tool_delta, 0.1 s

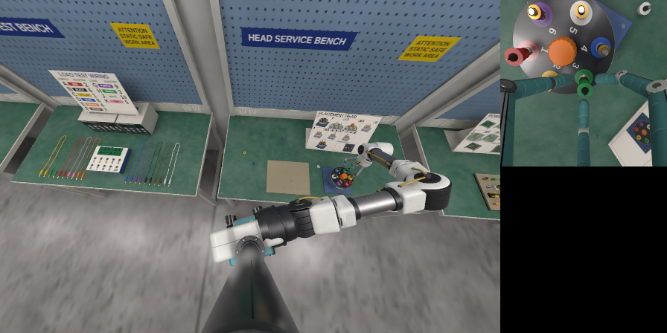R 650 1045 384, 0 100 2, 12 -2 99, 35, tips 0 -23 199, 21 12 199, -21 12 199. Base. Camera 1179, -1 93 36, 100 1 0

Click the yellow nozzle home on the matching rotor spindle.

R500502500500500500501t500500499i500500500m499500500 B500500500
